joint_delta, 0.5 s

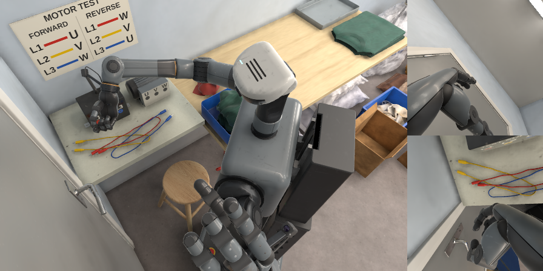R joints 54 38 -35 75 -77 78 -61, 593 33 211, -7 100 -4, 0 -4 -100, 8, tips 18 30 107, 25 64 109, 6 44 75, -13 40 67. L joints -31 39 117 140 -84 8 -117, 93 334 683, 72 -38 58, 36 -52 -78, 96, tips 17 13 122, 29 -106 123, 6 -107 125, -18 -107 121. Torso joints 656. Base. Camera 61 448 986, 18 -53 -83, -95 -31 -1

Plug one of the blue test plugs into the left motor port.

R574524324419551598948501t500500500i500500500m500500500r500500500 L507503498499505505491500t500500500i500500500m500500500 B500500500
